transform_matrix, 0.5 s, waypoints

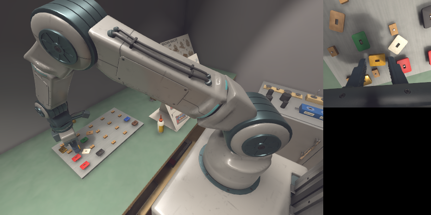R 608 210 34, 0 0 -100, -97 22 0, 39. Base. Camera 82 300 562, 46 -63 -62, -80 -60 1
matrix: -0.225 -0.974 0.005 0.608 -0.974 0.225 0.000 0.210 -0.001 -0.005 -1.000 0.034; gripper: 0.039
base: 0.000 0.000 0.000

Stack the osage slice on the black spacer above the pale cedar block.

matrix: -0.224 -0.974 0.006 0.607 -0.974 0.224 0.000 0.210 -0.001 -0.005 -1.000 0.024
